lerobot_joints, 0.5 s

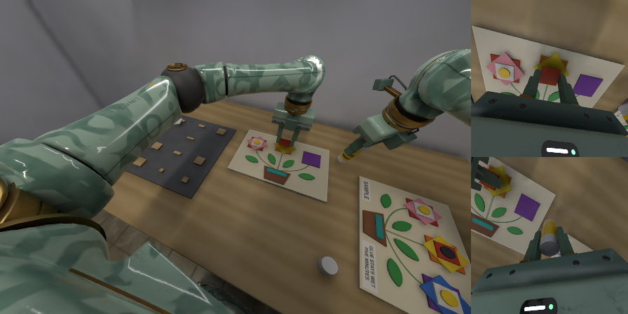R joints 102 23 -75 85 113 -109 45, 623 -77 110, 22 15 -96, 76 -65 7, 29. L joints 105 17 -90 67 124 -109 94, 634 105 44, 0 0 -100, 16 -99 0, 35. Torso joints 184. Base. Head 32 49. Camera 206 41 413, 56 35 -75, 52 -85 0
{"right_j1.pos": 102.3, "right_j2.pos": 23.4, "right_j3.pos": -75.1, "right_j4.pos": 85.5, "right_j5.pos": 113.5, "right_j6.pos": -108.5, "right_j7.pos": 45.1, "right_grip.pos": 26, "left_j1.pos": 104.9, "left_j2.pos": 17.3, "left_j3.pos": -89.7, "left_j4.pos": 67.3, "left_j5.pos": 123.9, "left_j6.pos": -108.8, "left_j7.pos": 93.9, "left_grip.pos": 32, "t1.pos": 184.5, "forward.pos": 0.0, "left.pos": 0.0, "turn_left.pos": 0.0, "pan.pos": 31.5, "tilt.pos": 48.7}

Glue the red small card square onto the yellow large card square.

{"right_j1.pos": 102.3, "right_j2.pos": 23.4, "right_j3.pos": -75.1, "right_j4.pos": 85.5, "right_j5.pos": 113.5, "right_j6.pos": -108.5, "right_j7.pos": 45.1, "right_grip.pos": 17, "left_j1.pos": 104.3, "left_j2.pos": 16.5, "left_j3.pos": -89.4, "left_j4.pos": 65.8, "left_j5.pos": 122.9, "left_j6.pos": -108.2, "left_j7.pos": 92.7, "left_grip.pos": 29, "t1.pos": 184.5, "forward.pos": -0.1, "left.pos": 0.0, "turn_left.pos": 0.0, "pan.pos": 31.5, "tilt.pos": 48.7}
